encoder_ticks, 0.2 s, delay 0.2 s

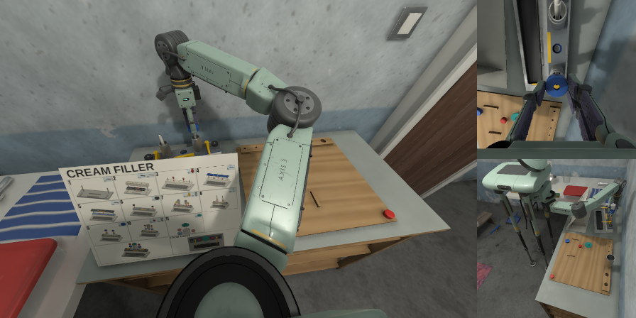R joints 34 107 -80 84 -74 101 -48, 767 96 977, 0 0 -100, 98 18 0, 39. Torso joints 612. Base. Head -7 47. Camera 235 -10 1341, 68 -9 -73, -13 -99 0
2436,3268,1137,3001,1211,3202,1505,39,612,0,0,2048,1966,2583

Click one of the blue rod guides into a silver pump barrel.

2439,3260,1132,3011,1206,3193,1508,0,612,0,0,2048,1967,2582
